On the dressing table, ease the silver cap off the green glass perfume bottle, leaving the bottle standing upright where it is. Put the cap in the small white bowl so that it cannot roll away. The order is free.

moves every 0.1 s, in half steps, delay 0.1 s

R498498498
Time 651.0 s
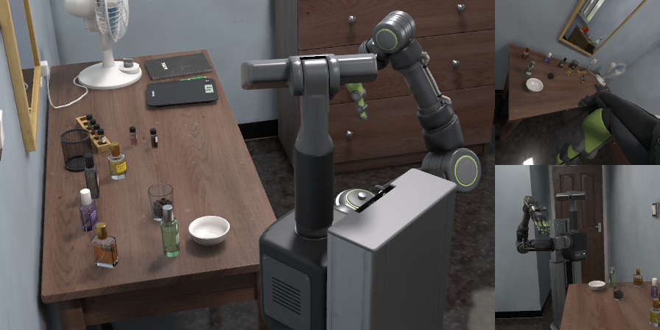C530 R543695635500600500426500567083t516498613i525600610m507602614r489602610l471598591e594717602

hold
Rr499492502l500498501
Rr498467499l501481506
Ri501500500r499447480l502457498
Rr500454457l503450477
Rr501477456l503466463
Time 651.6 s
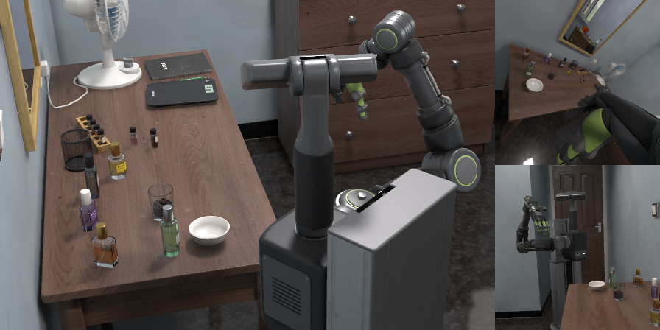C530 R543695635500600500426500567083t516498613i525600610m507602614r487581612l471587595e594717602

Rl501487469
Rr500501490
Rr500500496l500500495
R487504498498500502500t500506500i500495502m500494500
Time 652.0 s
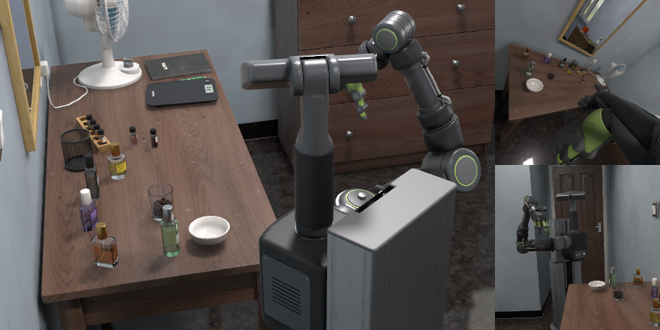C530 R543695635500600500426500567083t516498613i526600610m507602614r488546566l474544561e594717602

R473508499495502505500t500512500i500490503m500488500
R451516500490504510500i500490503m500488500
R429526500487504515500t500510500i500490502m500488500
R412532497484506520500t500503500i500497501m501500500
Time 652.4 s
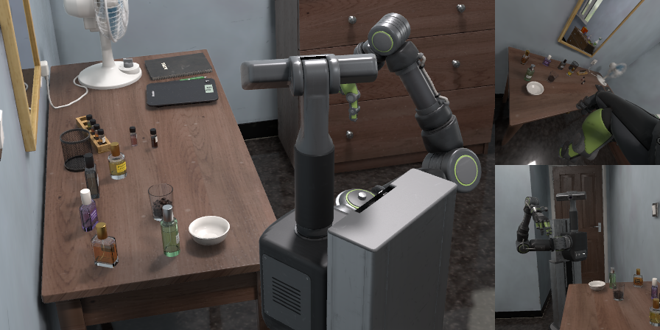C530 R539696635497600498426499568072t516506614i526594612m506594614r488546564l474543558e594717602

R404536497480506522500t500509500i499497501m500496500r500500499l500500499e497510507
R400538498478506525500t500501500i500501500r500501500e493514514
R398540498480506524500t500503500i500496501m500495500e494512511
R399540496480508524500t500502500i500498501m500499500r500500501e495506507
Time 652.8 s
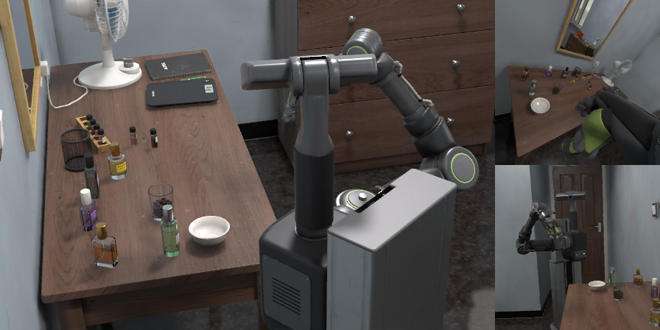C530 R519704634482597484430498571056t516515614i525587613m507587614r488546563l474543558e593719604

R399542496480508524500t501516498i499492501m500493500r500500499l500501499
R399544496478508525500t500501500i500498500m500498500r500499500l500500501
R399544496478508525500t500507499i500496500m500495499l500500501
R399546496481508526500t500495501i501502500m500501500r500500501
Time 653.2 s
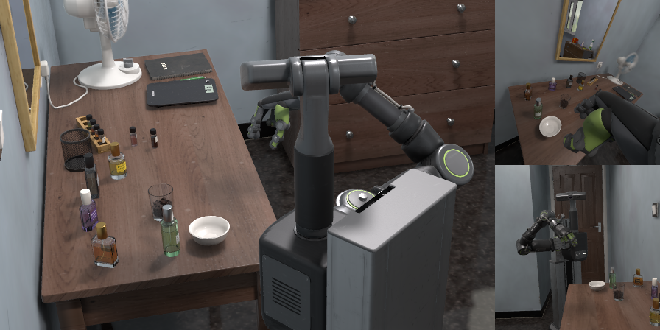C530 R499712634465590472434498575043t517522613i525581614m507582615r488546563l474544557e591719606

R399548496481508526500t500496500
R401550495480508524500
R401552495480508524500i500502500
R405556494480508524500m500501500
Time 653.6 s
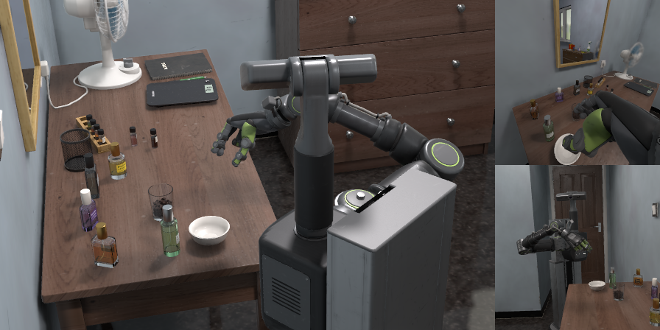C530 R479721633450578462438498578048t516518613i526582614m507582614r488546564l474544558e587719610

R407560492480508524500
R417560492480506524500
R429560492482506522500
R450554494487506517500
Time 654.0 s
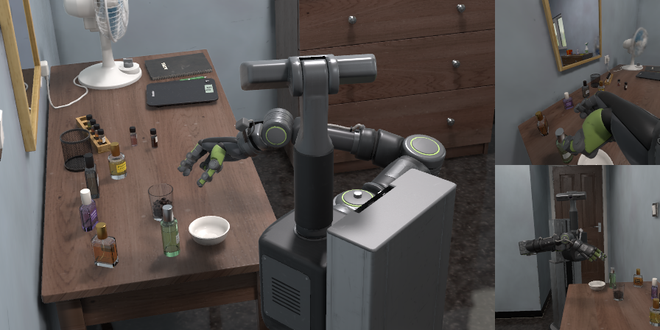C530 R460733632437563455442499581050t516517613i526583614m507583614r488546564l474544558e580720616

R470542494492504512500
R487524495495502507500
R495510497
hold
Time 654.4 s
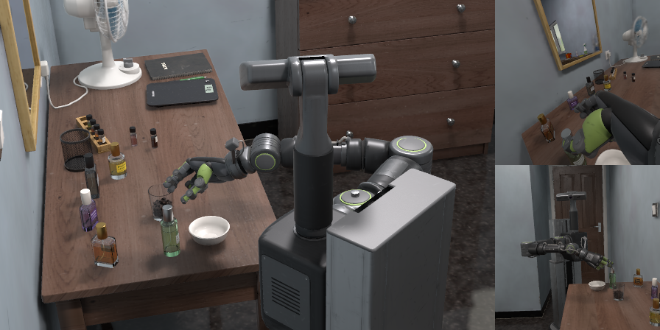C530 R453741631430553452444500583050t516517613i526583614m507583614r488546564l474544558e577721619

hold
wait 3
R499498496
hold
hold
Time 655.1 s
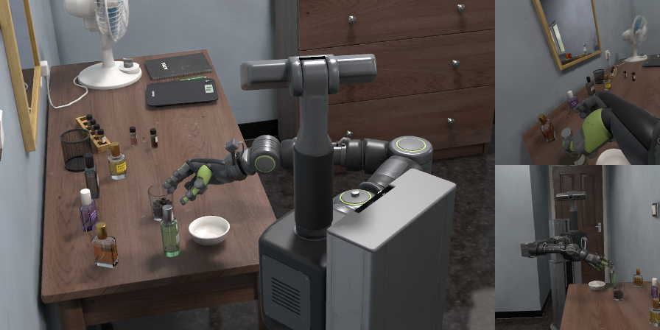C530 R453742631430553452444500583050t516517613i526583614m507583614r488546564l474544558e577721619

hold
R493506495502502502500t500503500i500497500m500497500
R486514491505502503500t500509500i500491500m500491500
R483522485507500505500t500503500i500499500m500499500
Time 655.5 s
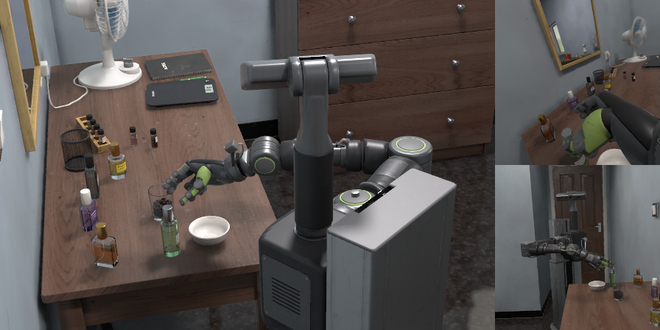C530 R452742630429553453444499583047t516518613i526581614m507582614r488546564l474544558e576721619

R483524485507500505500t501513498i499496500m500495499r500500498l500500499
R485522489507500505500t500502500i500500501m500496500r500500499l501500500
R485524489507500505500t500503500i500493500l501500500
R487524488507500505500t499500501i500498500m500496500r500500501
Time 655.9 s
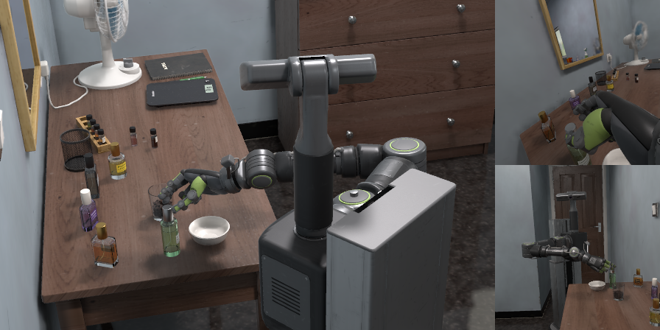C530 R449747628428553456444493583034t517527613i525577614m507576614r488546563l474544558e574722620

R488526490507500505500t500502501i500495500m500497500
R492524491507500505500t500504499i500497500m500496499l499500500
R495522493507500505500t502517495i499491499m500491498r500500498l500500498
R497512495t500501500i501500500m500499500r501500500l499500500
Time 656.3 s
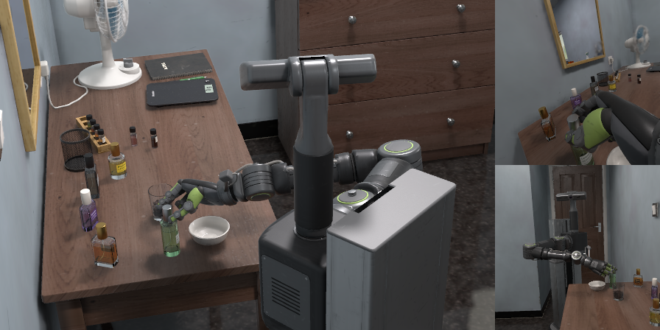C530 R447752627426552458445487582026t517529613i525571614m507571614r488546564l474544558e572724621

R498506498i500502500m500502501
Rt499496501i501503500m500504501r500500501l500500501
Rt499497501i500503500
hold
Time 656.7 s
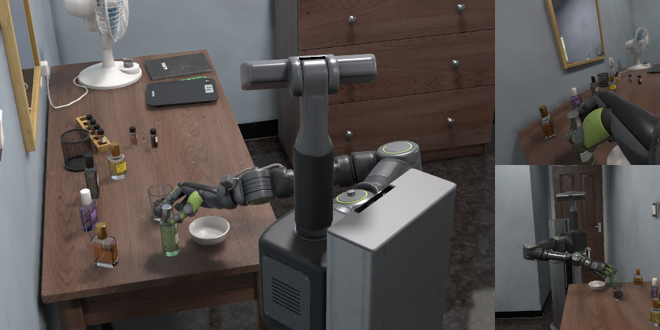C530 R447753627425552459445486582025t517529613i526570614m507572614r488546563l474544558e572725621

Rt499503500i500499500m500496500
Rt499505500m500495500
Rt499505500m500495500
Rt499506500m500500499
Rt500504499i500498500m500497499
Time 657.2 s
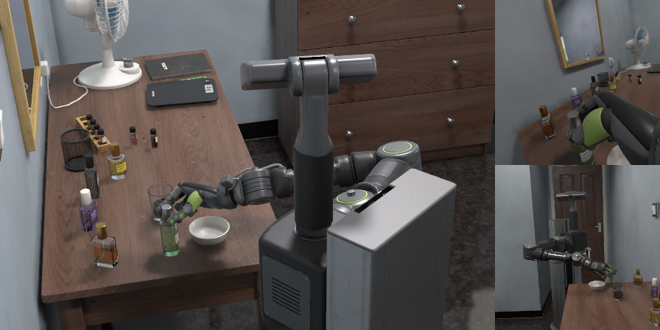C530 R447753627425552459445486582023t517530614i526569614m507570615r488546564l474544558e572725621

Rt500508497i500496499m500495498r500500498l500500498
Rm500494498
Rt500508497i500496499m499493498r500500498l501500498
Rm499494499r500500498l501500498
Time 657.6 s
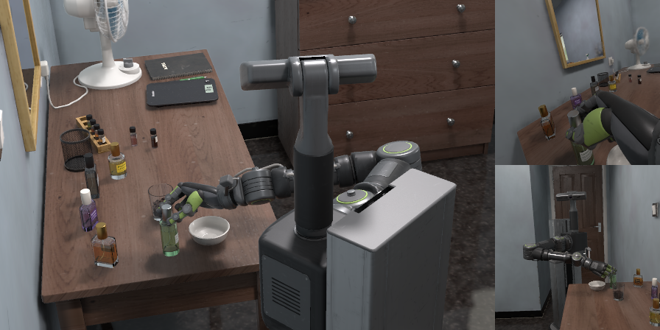C530 R447754627425552459445486582021t517532613i526567613m507570614r488546562l474544557e572725621

hold
Ri500499500r500500498l500500498
Rt499507499m500495499r500500498
Rt500509498i499498500m500494499r500500498
Rr500500498l500500499
Rm500494498r500500498
Rt500510497i500496500m499493498r500500498l500500499
Rt500512497
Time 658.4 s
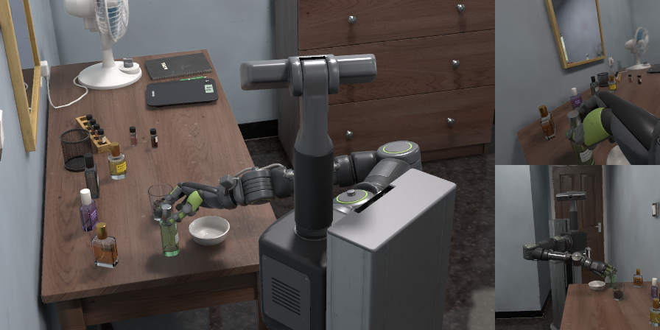C530 R447753627425552459445486582021t517532614i525567613m507569615r488546558l475544553e572725621

Rt500513496i500495499m499493498r500501498l500501499
hold
Rt500509498i500498500m500496499r500500499
Rt500503499i500501500m500499500r500499501l500499500
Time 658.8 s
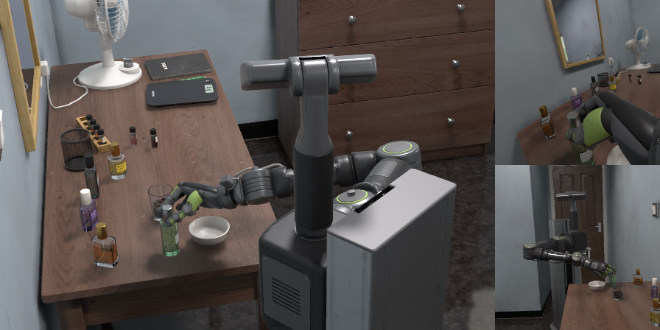C530 R447753627425552459445486582021t517530614i525566613m507569615r488547556l474545552e572725621

Rt500499500i500502500m500501500
Ri500503500m500502500
Rt500499500m500503500
Rt500498500i500504501m500503500
Rt499497500i500506501
hold
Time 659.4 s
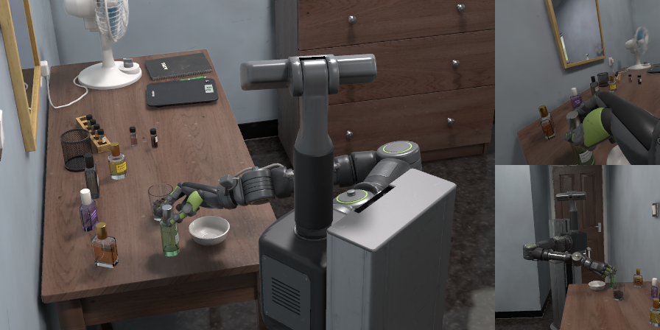C530 R447753627425552459445486582025t518528614i525567613m507572615r488546557l474544552e572725621

Rt499497500i500502500
hold
R500498498t499497499
R504494497
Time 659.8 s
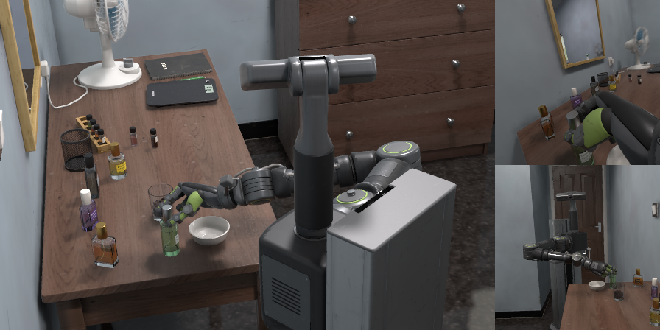C530 R447754627425552459445486582028t518527614i525570614m507572615r488546557l474544552e572725621

R506490499t498497500
Rt499500500l500500501
R502496498t500502500
Rt501502500
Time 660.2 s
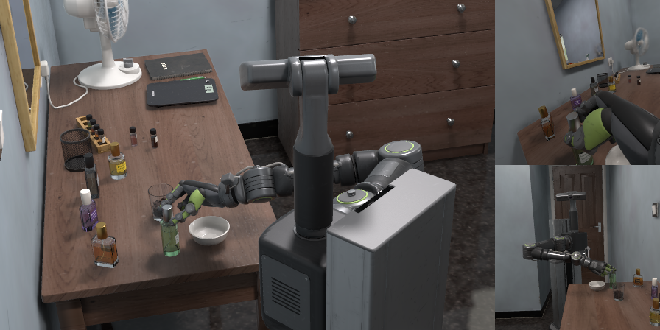C530 R448752627425552459445486582030t516524613i525569614m507572615r488546557l474543552e573724621

hold
Rt500501500i501498500m500498500r500500504l500500503
Rt499505500i501494499m500494500r500500507l500500505
hold
Rt500505500m500494499
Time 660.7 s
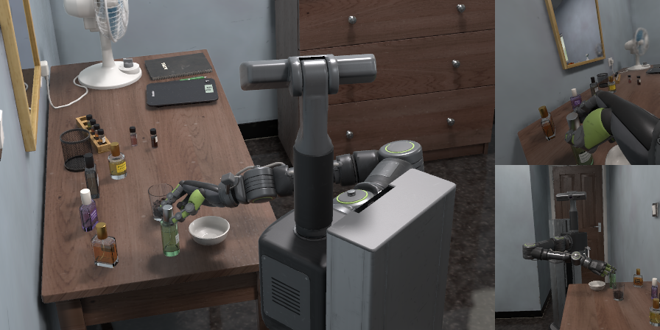C530 R448752627425552459445486582023t516528613i526566613m507569615r488546562l474543556e573724621

Rt500500499i500502501m500494500
Ri499504501m500494500
Rt500504499i499502500m500499499
Rt501509499i499499500m500499499r500500498l500500499
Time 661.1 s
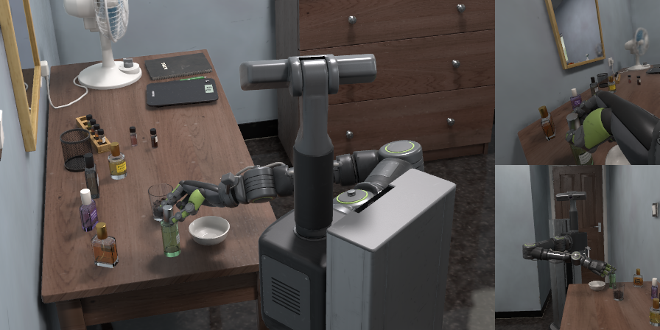C530 R448752627425552459445486582021t516528613i526568614m507564615r488546564l474543558e573724621

Rt501512498i500497500m500498498l501500498
Rt501507499i500498500r500500497
Rt500504499i500498500m500497499l501500498
Rt500505499r500500498l500500498
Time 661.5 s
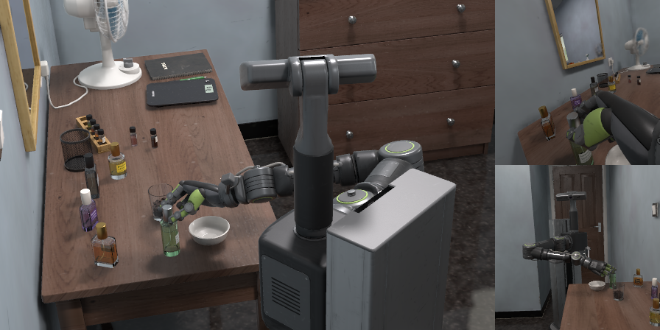C530 R448752627425552459445486582019t516532613i526568614m507565614r488546562l475544556e573724621

Rr500500498
Rr500500498
R500502498r500500498l500501499
R500508498
R500516498
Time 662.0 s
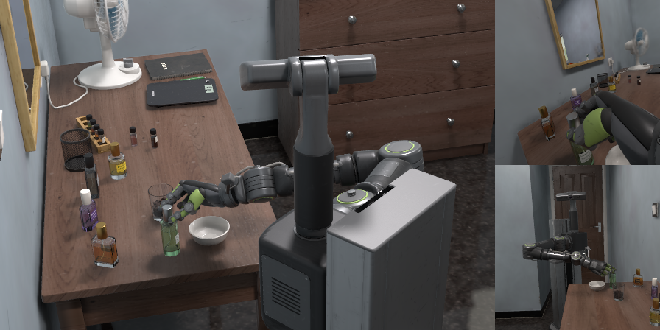C530 R448752627425552459445486582019t516531613i526568614m507565614r488546559l475544554e573724621

R500524498t501506498r500501499l500501499
R500528498t500506498i499496500
R498526498t499506498r500501498l500500499
Rt499507498l500500498
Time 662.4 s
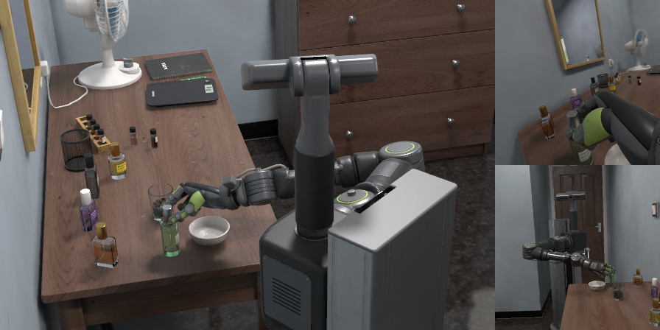C530 R448753627425552459445484582019t518533613i526569614m508567615r488547558l474545553e573725621

R496522499497500495500m498494498
Rr500501498
hold
Rt499507498
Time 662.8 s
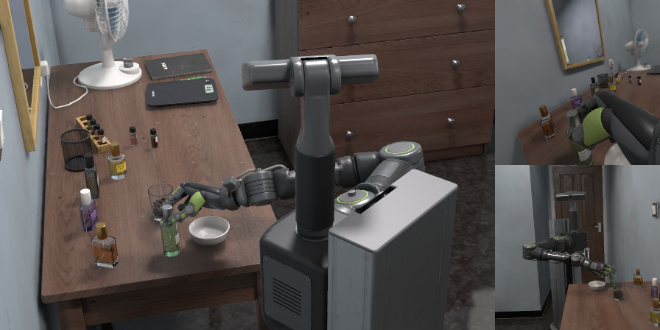C530 R448754627425552459445484582018t518534613i525569614m508568614r488547556l474545551e573725621

Rt500516494i499491499m498490497r500500501l500500501
Rt502526488i499486497m498484494
Rt502529485i498484496m497483493
Rr500500499l500500499
Rt502529486
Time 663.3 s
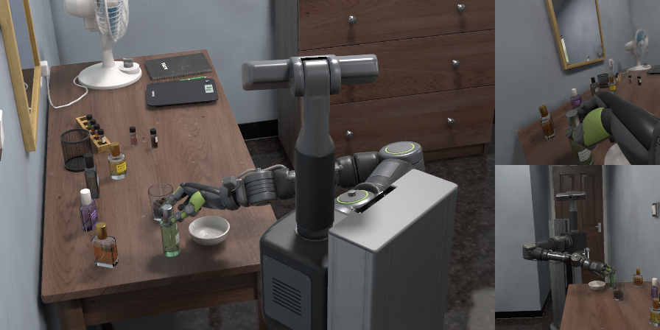C530 R448754627425552459445484582017t519534613i525568613m509567614r488548556l474545552e573725621

R498524498
hold
R498522498
R498514498
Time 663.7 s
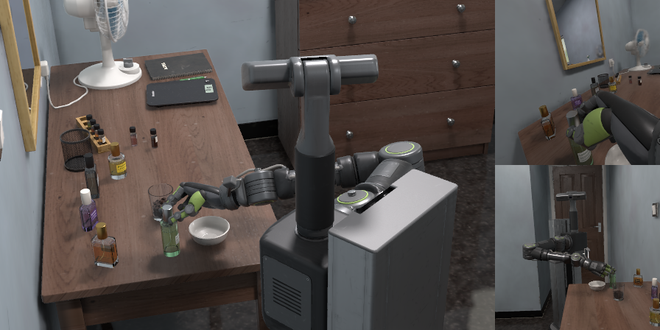C530 R448753626425551459445484582017t518533613i524567613m507567614r488548555l474545551e573725621

R498508498
hold
hold
Rt507530486
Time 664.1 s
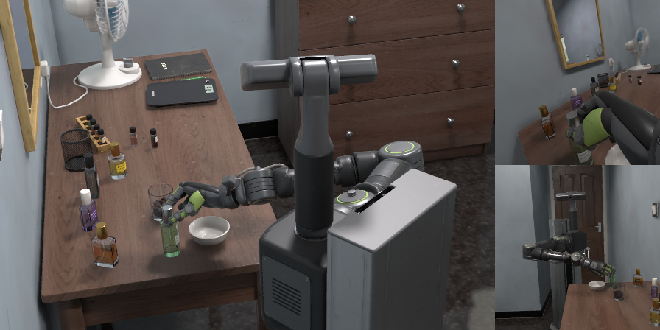C530 R448753626425552459445485582017t518533613i524566613m506566614r488548555l474545551e573725621

Rt511529486
Rt512529486
Rt511529485i500488497m500486494
Rt506530485i500489497m500488495
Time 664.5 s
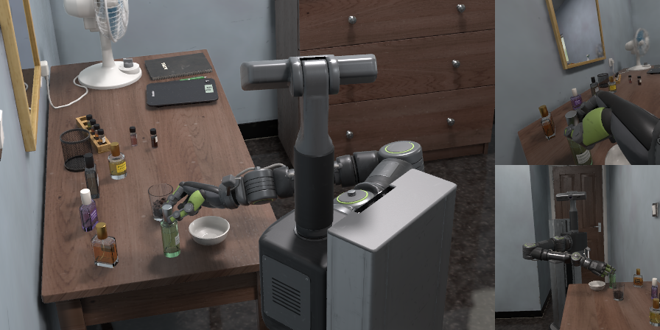C530 R448753627425552459445485582016t524532613i524565613m506564613r488548555l474545551e573724621

R500508498t499530486i500490498m500490496
Rt492530486i499491498
hold
hold
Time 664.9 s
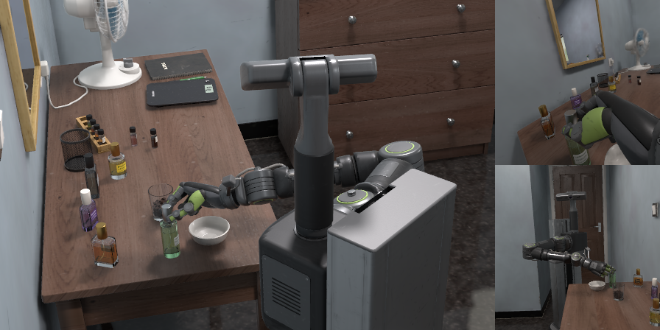C530 R448753627425552459445485582016t524532613i526565613m507563613r488548555l474545551e573724621

hold
hold
Rt501526488i499491498m499489496
Rt500512496i499496499m499495498
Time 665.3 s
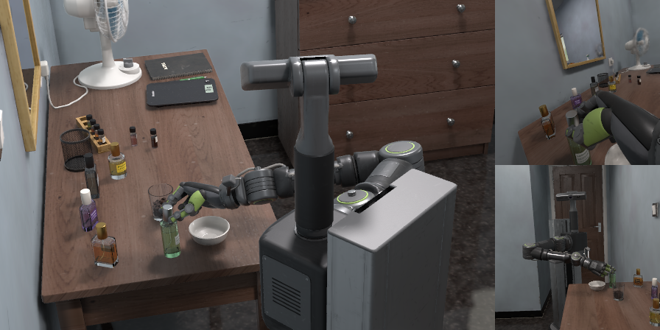C530 R448753626425552459445485582016t519533613i525566613m508565614r488548555l474545551e573724621

Rt500499500i500501500m500501500
Rt500499500
Rt500499499i500502500m500502500
Rt500500499i500504500m500503500
